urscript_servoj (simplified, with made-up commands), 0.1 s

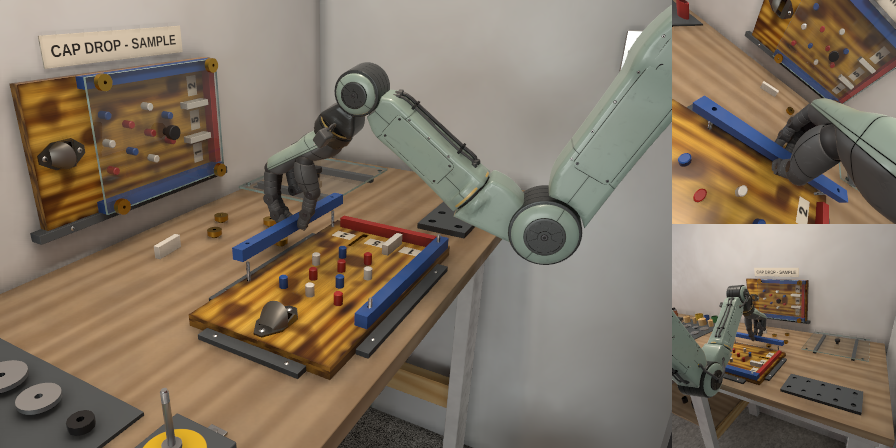R joints -53 19 110 -7 -93 10, 436 457 81, -2 0 -100, 77 64 -1, 15, tips 19 38 148, 31 72 150, 8 72 149, -14 51 67. Torso joints 644. Base. Camera -454 685 455, 87 -30 -39, -33 -95 0
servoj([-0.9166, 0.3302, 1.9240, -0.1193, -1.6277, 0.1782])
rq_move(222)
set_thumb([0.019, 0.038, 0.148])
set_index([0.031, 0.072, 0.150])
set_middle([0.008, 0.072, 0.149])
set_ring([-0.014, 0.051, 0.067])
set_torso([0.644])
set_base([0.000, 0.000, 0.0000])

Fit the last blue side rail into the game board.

servoj([-0.9158, 0.3266, 1.9219, -0.1205, -1.6270, 0.1776])
rq_move(255)
set_thumb([0.021, 0.051, 0.145])
set_index([0.030, 0.064, 0.147])
set_middle([0.007, 0.066, 0.147])
set_ring([-0.014, 0.051, 0.068])
